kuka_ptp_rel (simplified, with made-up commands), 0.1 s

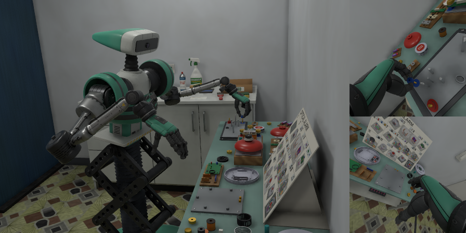R joints 4 63 26 128 66 -88 18, 431 -361 193, 0 0 -100, 100 9 0, 96, tips 15 -12 123, 21 106 124, 4 106 125, -13 107 122, -28 104 102. L joints -21 51 47 101 70 -71 -20, 386 571 60, 1 0 -100, -100 1 -1, 11, tips 15 -33 124, 24 -59 125, 6 -58 125, -10 -42 56, -22 -42 51. Torso joints 239. Base. Camera 1020 -1348 648, -47 84 -28, 88 47 -7

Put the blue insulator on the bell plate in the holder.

L: PTP_REL {A1 0.03, A2 -0.10, A3 -0.24, A4 -0.12, A5 -0.08, A6 0.25, A7 -0.10}
L: GRIP(0.0)
